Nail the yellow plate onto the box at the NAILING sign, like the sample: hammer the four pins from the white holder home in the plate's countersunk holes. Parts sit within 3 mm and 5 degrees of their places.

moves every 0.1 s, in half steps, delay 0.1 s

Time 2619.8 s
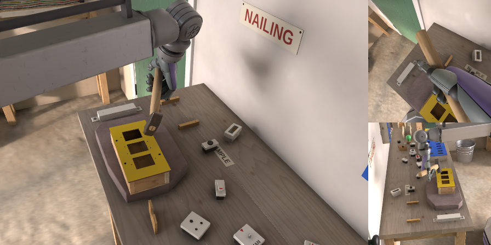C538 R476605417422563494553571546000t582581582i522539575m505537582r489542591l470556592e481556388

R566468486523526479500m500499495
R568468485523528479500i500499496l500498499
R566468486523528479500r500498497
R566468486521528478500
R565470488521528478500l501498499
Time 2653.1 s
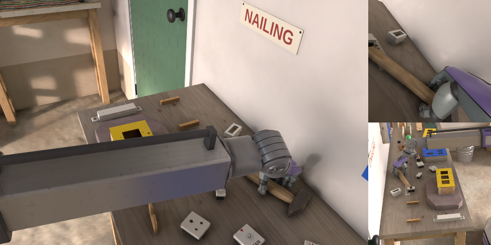C538 R559648372500600500569500572039t515519622i521574623m504574623r487573620l472576607e518596342

Rt500505500i500496500m500495500r500494500l500496500
Rt500505500i500496500m500495500r500499500l500496500
Rt500505500i500496500m500495500r500501499l500494500
Rt500505500i500496500m500495500l500494500
Rt500500499i500496500m500500499l500495500
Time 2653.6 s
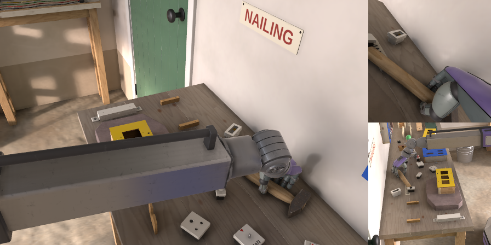C538 R559648372500600500569500572029t515524622i521568623m504567623r487569620l472569608e518596342

Rt500507498i500498499m500497499l500496500
Rt502520494i500492498m500494498r500499500
Rt503531488i499486496m500490497r500497500
Rt504533486i499483495m501489496
Ri499482495r500497499
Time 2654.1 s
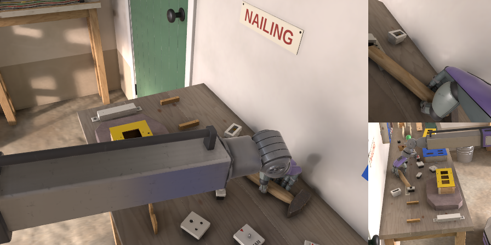C538 R559648372500600500569500572025t516527622i521566623m504566623r487569619l472563608e518596342

Rt503531487i500481495m501488496r501496499
hold
Rr500497500
hold
hold
Rr500496499
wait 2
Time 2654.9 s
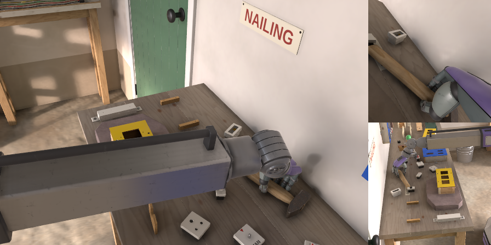C538 R559648372500600500569500572024t516527622i522566623m504565623r487567619l472563608e518596342

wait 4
Rt501531487m500489496
hold
hold
R501498491500504500500
R503498485500510500500
R502498479500516500500
R502498479500518500500
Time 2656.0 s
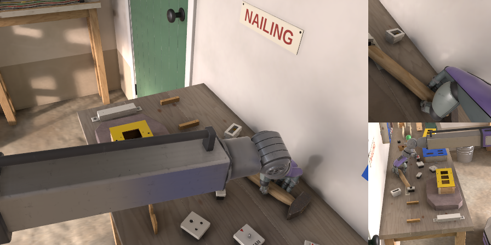C538 R559648371500600500572500570024t515527622i522566623m504565623r487567619l472563608e518596341

R501498477500520500500
R504498476500520500500
R504498476498518499500
R503496478498518499500
R502496479500518500500
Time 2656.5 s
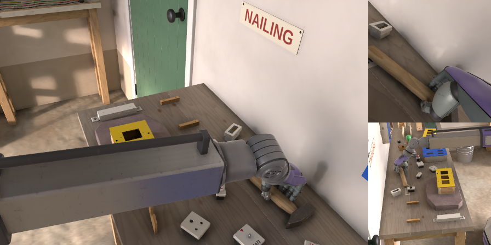C538 R560648365500600500582500557024t515527622i522565623m504566623r487567619l472563608e515596339

R499498483500516500500
R499498490
hold
R499498497
hold
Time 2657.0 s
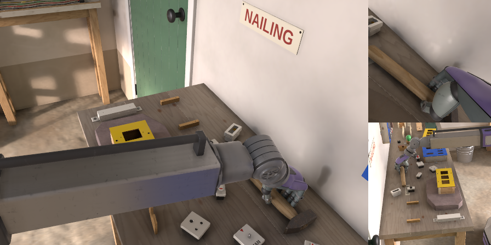C538 R560648363500600500586500550024t515527622i522566623m504566623r487567619l472563608e514596338

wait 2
Rt501524491i499486496m501492497r501496499
Rt500508498i499495499m500497499r500499500
Rt500499500i500501500m500501500r500501500
Rl500501500
Ri500501500m500501500r500501500l500502500
Rt500500499i500501500m500501500r500501500
Rt500498500i500503500m500504500r500503500l500504500
Rt500495500i500507500m500509500r500507500l500508500
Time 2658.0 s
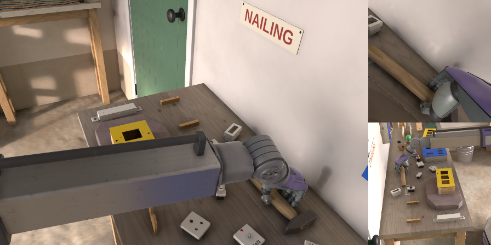C538 R560648363500600500587500550028t515524622i522568623m504567623r487569619l472564608e514596338

Rt500492500i500509500m500511499r500510500l500511500
Rt500491500i500511500m500513499r500511500l500514499
Rl500511498
Ri499504500m500504500r500503500
Rm500500501
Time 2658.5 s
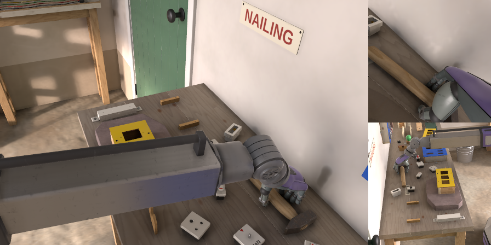C538 R560648363500600500587500550051t515515622i522580623m504582622r487581620l472580607e514596338

hold
Rm500499500
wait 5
R498488499
R498478499
R498462499
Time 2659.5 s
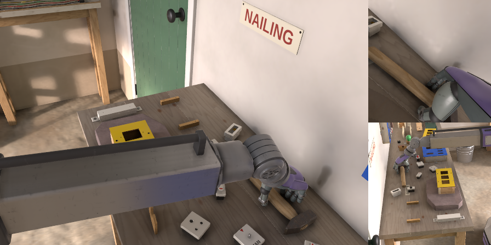C538 R560647363500600500587500550053t515514622i521581623m504581623r487582620l472582606e514596338

R498452499
R498444499
R498446499
R500456500
R498470499
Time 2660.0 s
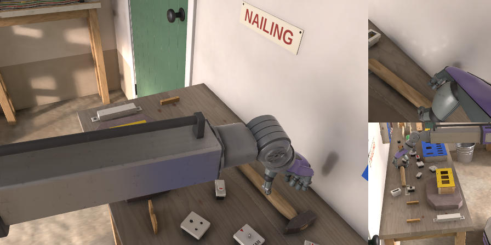C538 R560635363500600500587500550053t515514622i521581623m504581623r487582619l472582606e514586338

R499484497
R499492497
hold
hold
R489490502
R475480505500502500500
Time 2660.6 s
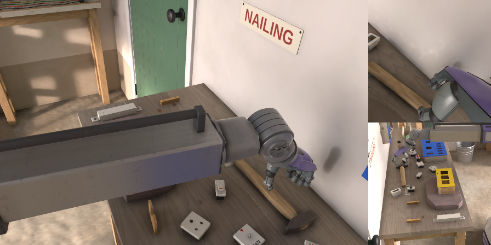C538 R560633363500600500587500550053t515514622i521581623m504581623r487582620l472582606e514583338

R452462511
R434448514500504500500
R419438518
R410432520500504500500
R404432523502504501500
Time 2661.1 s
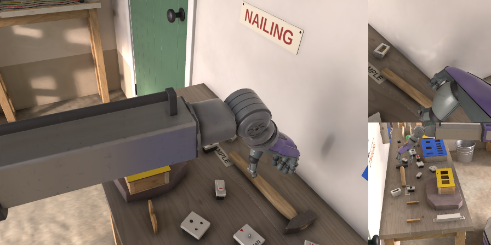C538 R548623366500600500588500548053t515514622i521581623m504581623r487582620l472582606e502575341

R402436522502504501500
R397452526500504500500
R394466526499504502500
R389478527499504502500
R387486526502504501500
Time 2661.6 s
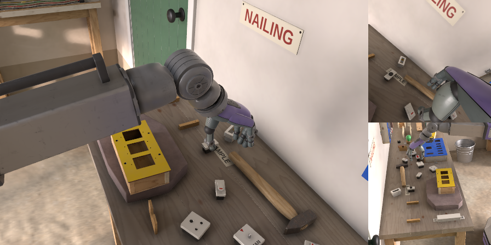C538 R523610372501600500589499545053t515514622i521581623m504581623r487582620l472582606e477564346

R384494527502504501500
R387494526500504500500
R386494528499504502500
R386494528499506502500
R393496525
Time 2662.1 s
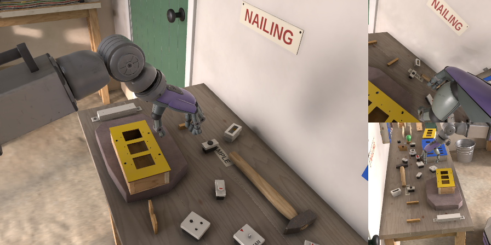C538 R495608379501600500591499542053t515514622i521581623m504581623r487582620l472582606e450563351

R406496522502504501500
R430496516
R455496511
R478498505
hold
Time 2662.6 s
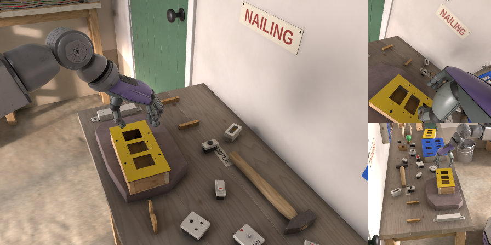C538 R474608385501600500592499539053t515514622i521581623m504581623r487582620l472582606e431563355

hold
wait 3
R501498496
hold
hold
R501500498
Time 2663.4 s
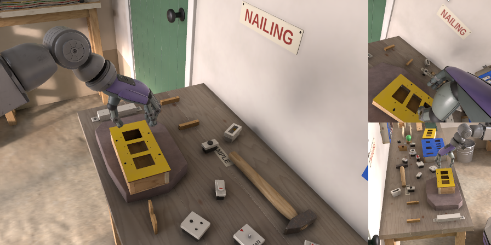C538 R474608385500600500592500539053t515514622i521581623m504581623r487582620l472582606e431563355

hold
hold
Rt500499500i500503499
Rt499487502i500517497m500509500r500504500l500501500
Rt497469498i500534488m500525495r500517498l499510497
R499498497t498459490i500538482m500541486r500532492l498525488
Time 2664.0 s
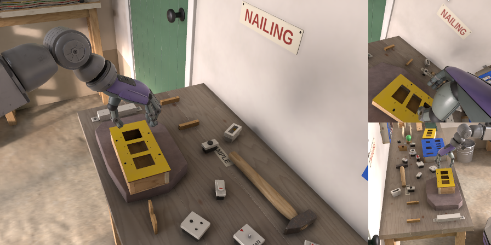C538 R474608385500600500592500539059t515511623i521586622m504583623r487582620l472583606e431563355

Rt500463483i500530482m500539483r500541484l497535477
Rt499478485i500516488m500524487r501530486l497530476
Rt501491491i500509492m500512492r501516490l499517483
Rt502497496m500505496r500509493
Rl500503495
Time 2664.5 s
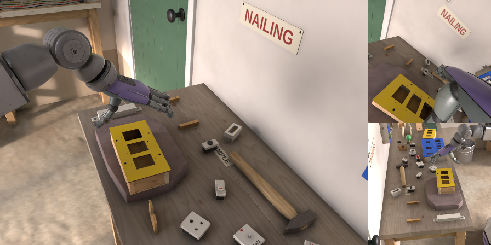C538 R474608385500600500592500539093t513464607i521628601m504629606r488627604l468621581e431563355

Rt501502500i500495504m500495504r500496504l501496505
Rt500506503i500491508m500491508r500490509l502493509
Rt500508507i500489510m500489510r500487510l503492510
Rt500510508i500490509m500490508r500494504
Rt500510507i500496503m500495504r500495503l501497503
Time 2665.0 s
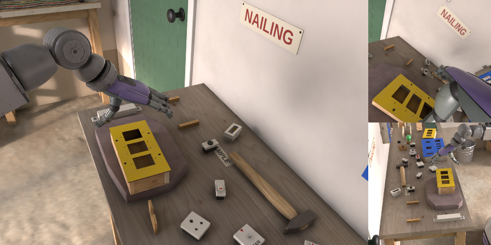C538 R474608385500600500592500539093t515468609i521622606m504623611r488622609l470617586e431563355

Rt500506504i500496503m500496503l500497503
Rr500498502l500498502
Rt500501500m500499501
Rt500499499i500498501m500499500
Rt500504502i500496502m500498501
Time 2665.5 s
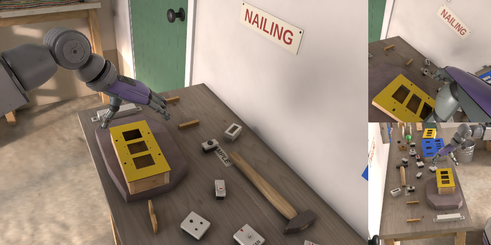C538 R474608385500600500592500539093t515478616i521615612m504617616r488617612l471612590e431563355

Rt500501500i501500500m500500499
hold
Rt500499499
Ri500501499m500501500
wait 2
R499508497
R499520497
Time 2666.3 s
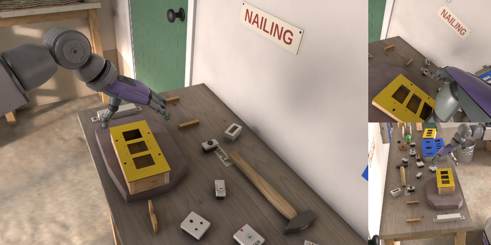C538 R474608385500600500592500539093t515479616i521615612m504617616r488617612l471612590e431563355

R499540497
R501556498
R501566498
R501564498
R499556497
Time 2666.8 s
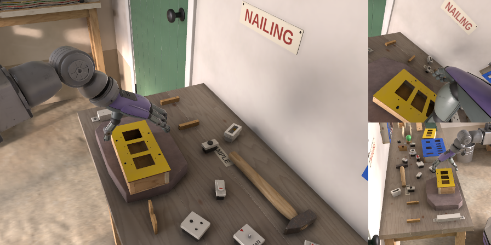C538 R474619385500600500592500539093t515479616i521615612m504617616r488617612l471612590e431572354

R499546497
R499538497
R499534497
R499528497
R499522497
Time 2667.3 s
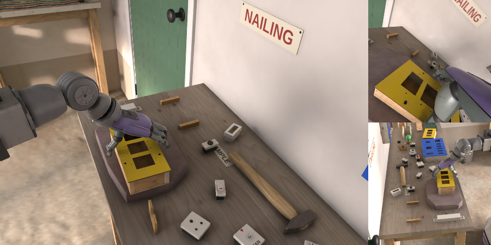C538 R474631385500600500592500539093t515479616i521615612m504617616r488617612l471612590e431582354

R501512498
hold
hold
hold
Rt500504502i500498502m500496503r500497502l500497503
Rt500505502i500497502m500495503r500495503l500496504
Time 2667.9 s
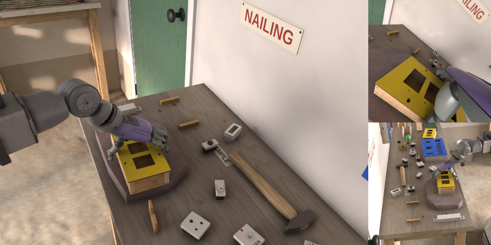C538 R474634385500600500592500539093t515479616i521615612m504617616r488617612l471612590e431584354

Ri500496503m500495503r500495503l500496504
Ri500495503m500494503r500495503l500496503
Ri500496503m500495503r500496503l500495503
Rt500501501i500495503m500495503r500496502l500493504
Rt500502501i500500499m500496502r500501500l500496503
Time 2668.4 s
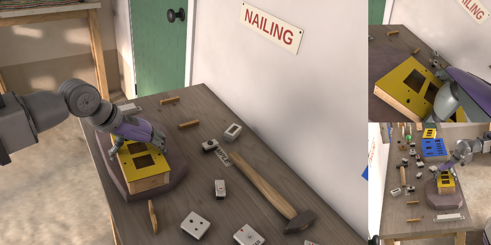C538 R474634385500600500592500539093t515484618i521610616m504608621r488610617l471605596e431584354

Rt500503502i500501499m500495502l500497502
Rt500503502m500495501r500502499
Rt500504502l501498501
Rt500499499m500496500l500502499
Rm500496500l500503498
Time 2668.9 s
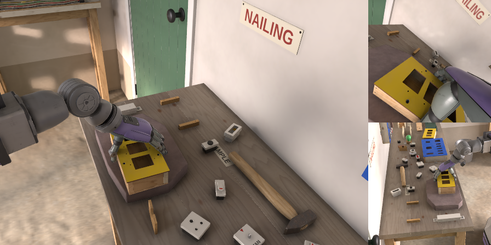C538 R474634385500600500592500539093t515487621i521610615m504602623r488611616l472601598e431584354

Rt500502500i500499500m500501500r500499500l500502499
Rt500515503i500494502m500498500r500498501l501500500
Rt500529504i499488504m500494501r500497501
Rt501536502i499484504m500490501r500496501l500498501
Rt501532502m500489501r500496502l500498502
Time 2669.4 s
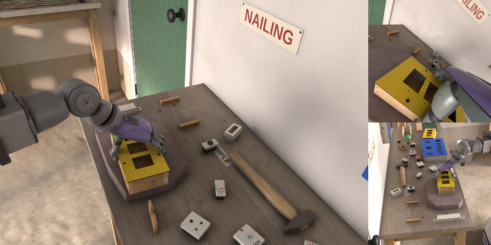C538 R474634385500600500592500539093t515493621i521607616m504601623r488609617l472603597e431584354

Ri500485504m500488501r500497501
Rr500498501l500499500
Rr500496501l500499501
hold
Rt500531501r500498501l500498501
hold
hold
Rr500496501l500501500
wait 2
Rt499530501r500498501l500498501
hold
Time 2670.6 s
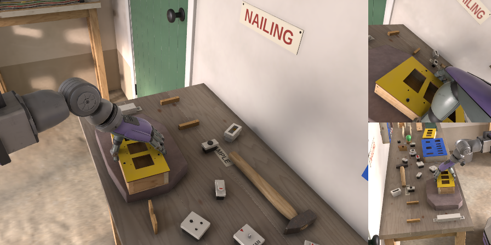C538 R474634385499600500592501539093t515494622i521607616m504601623r488609617l472602598e431584354

hold
R499502504m501487501r500497501l499500500
R499500509
R498500521
R499500528501496498500
R500500533
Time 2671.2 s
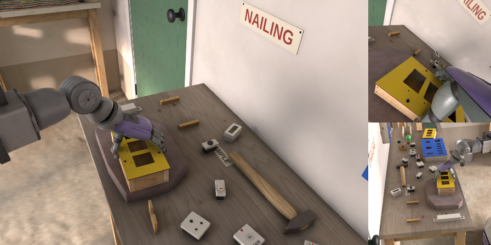C538 R474634388499600500592501539093t514494622i521607616m504601623r488609617l471603597e431584356

R500500533499494497500
R499500528
R497500522501496498500
hold
R499500504
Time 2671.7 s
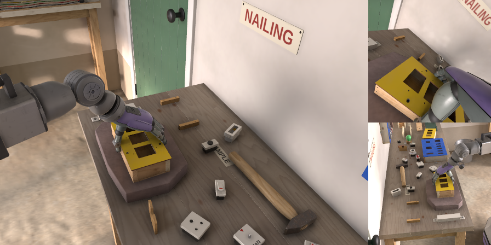C538 R474634395499600500590501543093t515494622i521607616m504601623r488609617l471603597e432584362

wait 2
Rt500515502i500493503m500493501r500498501l501500500
Rt501500500i499500500m500499500r500499500l500499500
Rt500499500i500500499m500501500r500501500l500501500
Ri500500499r500501499
Rt500500501m500501500r500501499l500502499
Ri500501499r500501499l500502499
Rt500497499i500505497m500504499r500505497l500504497
Rt504491495i500511493m500509496r500508495l501505496
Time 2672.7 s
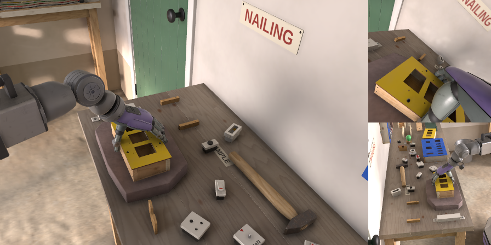C538 R474634395500600500590500543093t514488622i521609615m504604623r487610616l471605596e432584362

Rt502488492i500512492m500514492l500508493
Rt500490494i500507495m500510494r500507495
Rt498496498i500502499m500504497r500504497
Rt499498500i500499502r500502499l500500499
Ri500498502r500499501l500499501
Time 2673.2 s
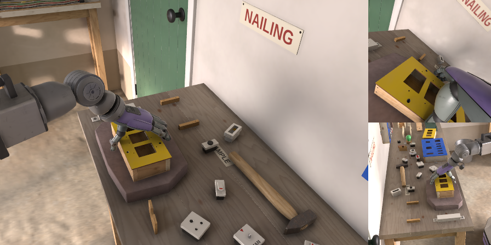C538 R474634395500600500590500543093t516479616i521621607m504617616r487621609l471613589e432584362

Ri500497502r500498502
Ri500497502r500497502
Ri500497502r500497502
Ri500497502
hold
hold
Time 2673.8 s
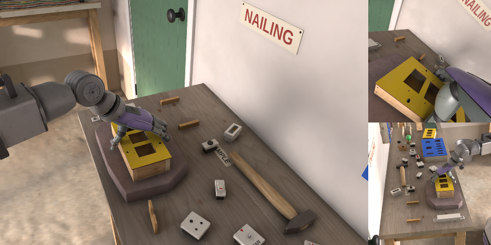C538 R474634395500600500590500543093t515478616i521616611m504617616r487617612l472613590e432584362

R501486498
R499472497
R498448499
R498428499
R499416497
R499414497
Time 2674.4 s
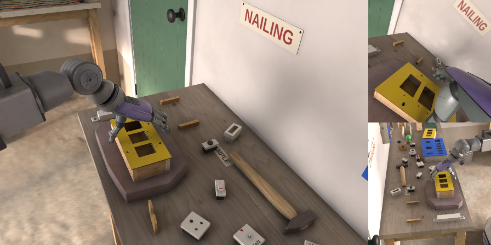C538 R474625395500600500590500543093t515478616i521616611m504617616r487617612l472612590e432577362

R499416497
R498420499
R499438497
R499456497
R501478498
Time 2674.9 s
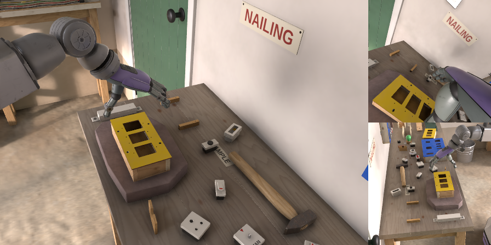C538 R473605395500600500590500543093t515478616i521616611m504617616r487617612l472612590e432561363

hold
hold
hold
hold
R499498497
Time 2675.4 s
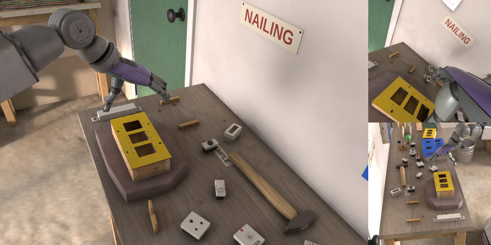C538 R474603395500600500590500543093t515478616i521616611m504617616r487617612l472612590e432559363

hold
hold
hold
hold
hold
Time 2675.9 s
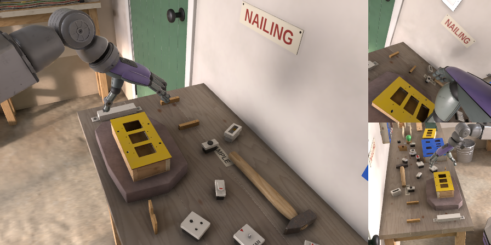C538 R474603395500600500590500543093t515478616i521616611m504617616r487617612l472612590e432559363

done
